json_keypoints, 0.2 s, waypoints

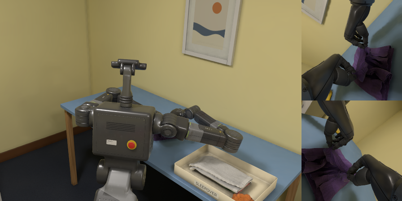R 444 -224 857, 38 14 -91, 56 75 35, 0, tips 16 39 125, 23 50 126, 8 48 126, -13 47 122, -27 49 110. L 392 -112 856, 38 15 -91, -89 32 -32, 0, tips 15 -38 125, 20 -53 126, 5 -50 125, -13 -47 122, -28 -49 110. Base. Camera -1213 -326 1721, 91 14 -40, 17 -99 3
{"right": {"points": [398.0, -241.0, 966.5, 438.3, -231.5, 853.4, 449.5, -216.5, 860.4], "thumb": [16.0, 39.1, 124.6], "index": [22.5, 49.9, 125.5], "middle": [7.7, 48.4, 126.2], "ring": [-12.7, 47.1, 121.7], "little": [-27.2, 49.2, 109.5]}, "left": {"points": [346.1, -130.2, 965.3, 383.1, -109.0, 852.7, 401.0, -115.4, 859.1], "thumb": [14.8, -37.6, 124.5], "index": [20.4, -52.8, 126.3], "middle": [4.7, -49.9, 124.6], "ring": [-12.6, -46.7, 121.9], "little": [-27.6, -48.8, 109.6]}, "base": [0.0, 0.0, 0.000]}

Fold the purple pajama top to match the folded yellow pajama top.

{"right": {"points": [388.1, -245.1, 951.5, 429.9, -234.4, 839.1, 441.0, -219.5, 846.4], "thumb": [18.8, 70.8, 109.2], "index": [18.9, 31.5, 116.5], "middle": [5.2, 38.0, 120.6], "ring": [-12.7, 47.3, 121.7], "little": [-27.1, 49.2, 109.5]}, "left": {"points": [336.1, -133.4, 951.0, 374.6, -112.2, 838.8, 392.3, -118.6, 845.5], "thumb": [18.9, -70.3, 108.4], "index": [19.3, -31.5, 116.7], "middle": [5.0, -42.2, 120.3], "ring": [-12.6, -47.0, 121.6]}, "base": [0.1, -0.2, 0.000]}
